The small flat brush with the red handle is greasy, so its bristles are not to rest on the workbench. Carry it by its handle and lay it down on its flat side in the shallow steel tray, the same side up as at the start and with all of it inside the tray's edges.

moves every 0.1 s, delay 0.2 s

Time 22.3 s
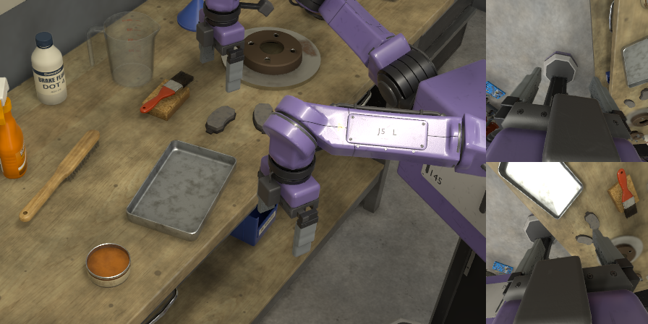C544 R504745570500600500450500587094e554727626 L530741466500600500451500587094e613691457

hold
R499500501
R497500502500498500500
R491502508500496500500
R483505515500493500500
R474513523500491500500
R466522530500489500500
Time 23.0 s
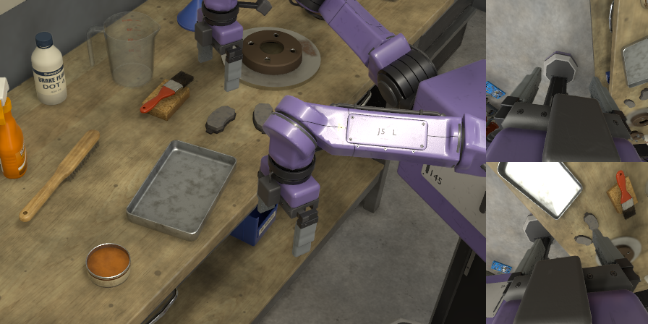C544 R503746571500600500448500586094e554727626 L530741466500600500451500587094e613691457

R461532534500488500500
R459538537500488500500
R458542537500488501500
R458544538500488501500
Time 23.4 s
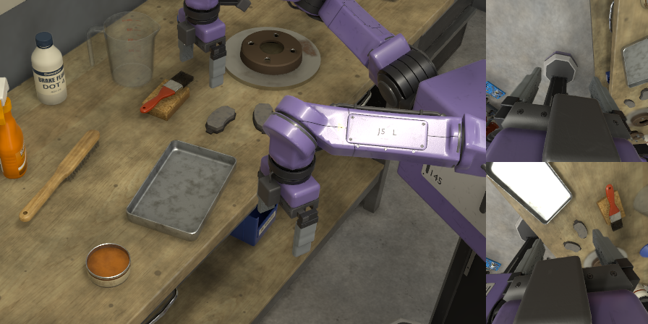C544 R493752580500600500439501579094e554730627 L530741466500600500451500587094e613691457

R458545538501488501500
R458545538501488501500
R459545537501488501500
R461544534500488501500
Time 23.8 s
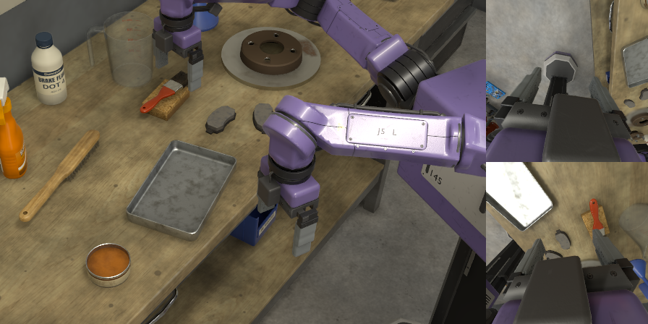C544 R481765592501600500430501571094e553734628 L530741466500600500451500587094e613691457

R467542529500489501500
R475538521500491501500
R484530513500494501500
R492520506
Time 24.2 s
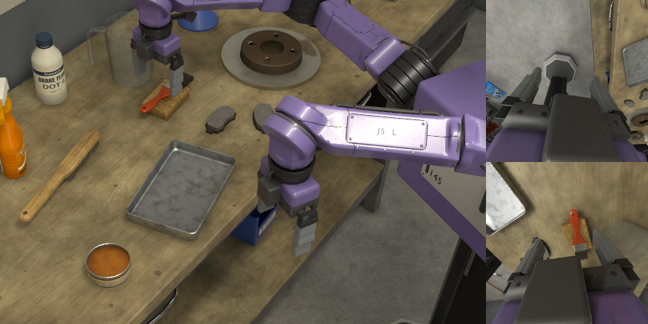C544 R470779603501600500421501562094e550734625 L530741466500600500451500587094e613691457

R497511502
hold
R500502500
hold
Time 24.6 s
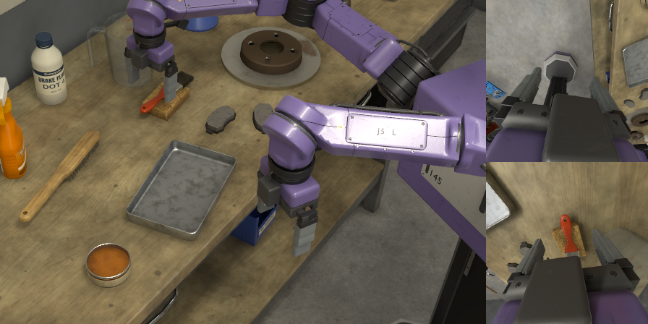C544 R467785605500600500419500559094e548735624 L530741466500600500451500587094e613691457

hold
hold
R500501500500500500474
R500504500500500500460
R499511500500500500460
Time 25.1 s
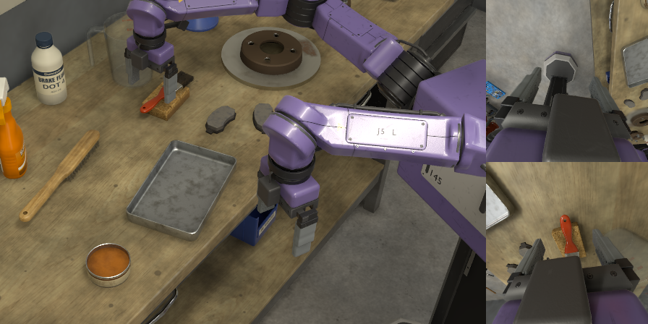C544 R467785605500600500419500559094e549735624 L530741466500600500451500587094e613692457

R499518500500500500484
R500523500
R500525500
R500520500
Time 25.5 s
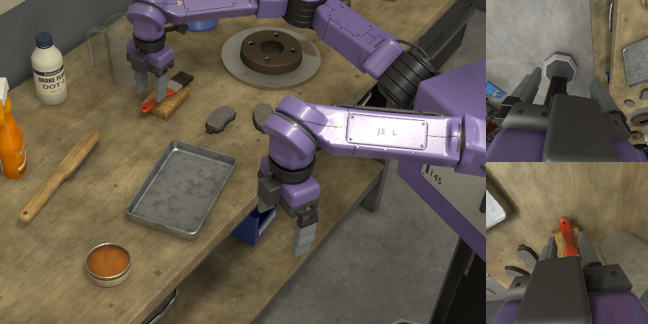C544 R466789605500600500419500559042e548736624 L530741466500600500451500587094e613692457

R500514500
hold
R501503500
hold
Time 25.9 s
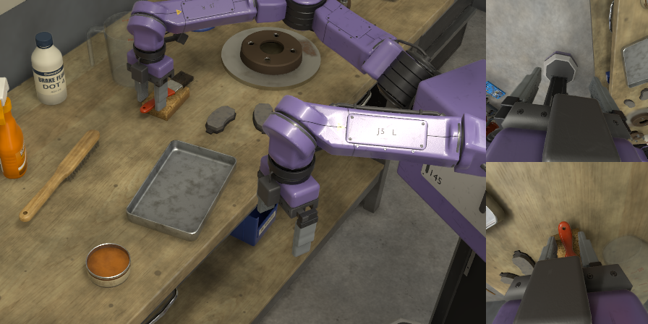C544 R466795605500600500419500559042e548738624 L530741466500600500451500587094e613691457

R501500500500500500460
R500500500500500500460
R500500500500500500466
hold
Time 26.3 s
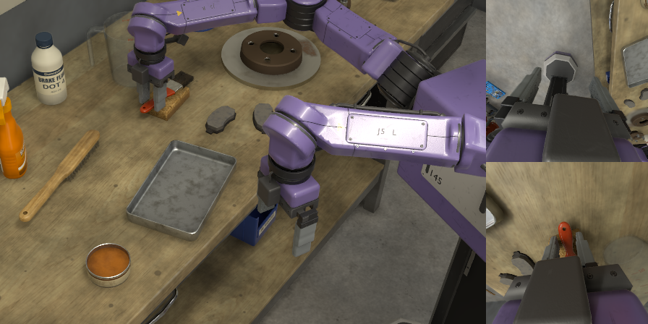C544 R467795605500600500419500559023e548738624 L530741466500600500451500587094e613691457

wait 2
R500497500
R500494499
R501487498
R502481494500499500500
R505479483500497500500
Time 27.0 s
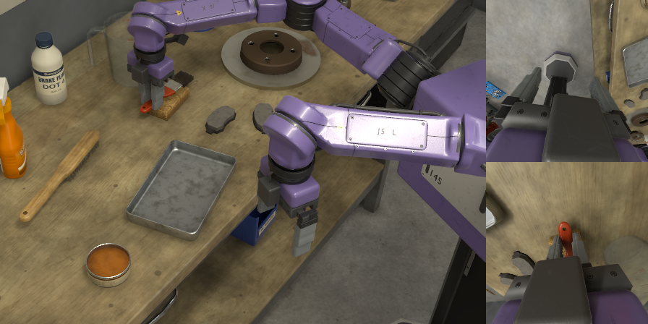C544 R466795605500600500419500559022e548738624 L530741466500600500451500587094e613692457

R508481469500496500500
R513488451500494500500
R516493437500494500500
R519497427500493500500
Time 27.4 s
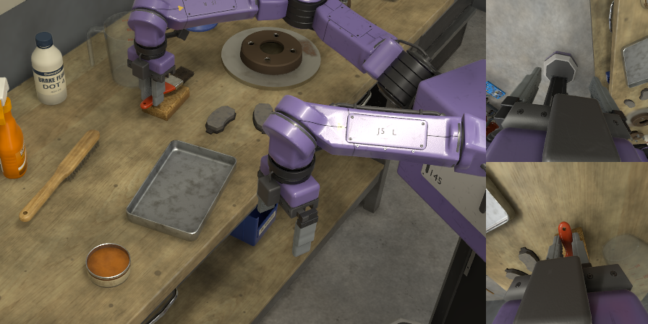C544 R467789602500600500418500557022e548736624 L530741466500600500451500587094e613692457

R520499423500493500500
R521499421500493500500
R521500421499493500500
R521500421499493499500
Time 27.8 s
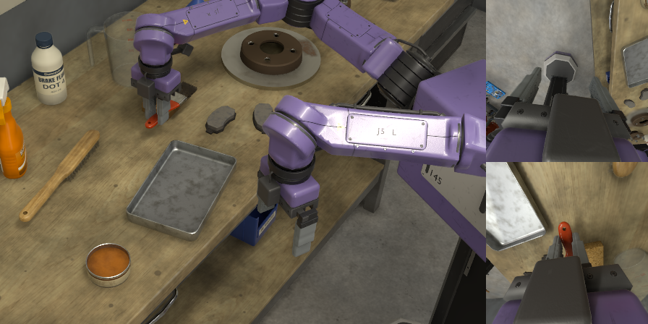C544 R472788582500600500414499551022e546733621 L530741466500600500451500587094e613692457

R521501421499493499500
R521504421499493500500
R520509424500493500500
R517514435499493500500
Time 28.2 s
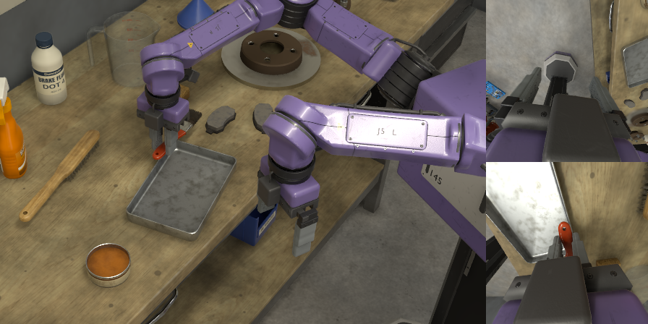C544 R477788558500600500411500545022e540729612 L530741466500600500451500587094e613691457

R513517449499494500500
R509515468
R505511483
R502506493
